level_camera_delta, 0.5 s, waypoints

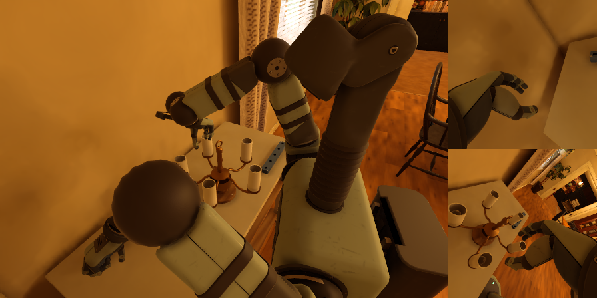R -82 449 646, 0 100 -1, 52 1 85, 50, tips 13 8 104, 20 70 106, 5 71 105, -9 34 56. L -287 552 285, 0 100 -1, 87 1 49, 38, tips 13 -14 104, 20 -64 105, 5 -65 105, -8 -34 55. Base. Camera 1642, -1 60 80, 100 2 0

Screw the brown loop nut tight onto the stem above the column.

done
